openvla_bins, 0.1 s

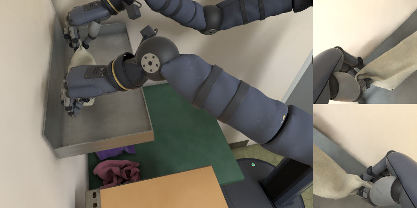R -208 -151 641, -34 69 64, -89 -2 -45, 0, tips 15 41 125, 23 54 127, 3 52 126, -12 47 122, -28 49 109. L -163 -4 519, -36 58 73, 93 29 22, 0, tips 19 -52 120, 26 -62 127, 4 -49 122, -12 -50 121, -28 -52 109. Camera 818, -1 -64 -76

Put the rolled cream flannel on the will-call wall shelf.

124 131 131 128 127 129 0 128 128 128 128 128 128 128 128 128 128 128 128 128 128 128 124 131 130 129 127 129 0 128 128 128 128 128 128 128 128 128 128 128 128 128 128 128
